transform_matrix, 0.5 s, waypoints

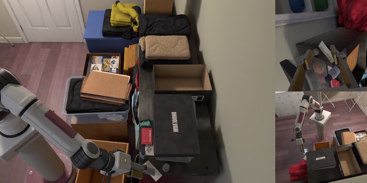R 234 -695 1035, 46 -53 -71, -47 53 -70, 54. Camera 16 -852 1958, 44 39 -81, 66 -75 0
matrix: -0.750 -0.471 0.465 0.234 -0.662 0.531 -0.530 -0.695 0.003 -0.705 -0.709 1.035; gripper: 0.054

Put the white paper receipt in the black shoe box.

matrix: -0.751 -0.469 0.465 0.263 -0.660 0.530 -0.532 -0.727 0.003 -0.706 -0.708 0.995
